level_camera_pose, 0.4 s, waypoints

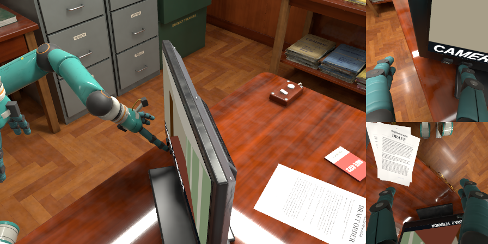R -384 569 589, 0 100 0, -4 0 100, 126, tips 0 -75 146, 12 74 147, -12 74 147. L -83 771 882, 64 71 28, 40 1 -92, 126, tips 0 75 146, 12 -74 147, -12 -74 147. Camera 850, 0 63 77, 100 0 0
R404642397500600500496500600126t500500500i500500500m500500500 L479693471564571528540501408126t500500500i500500500m500500500

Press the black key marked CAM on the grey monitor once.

L467690468564571529540501408126t500501499
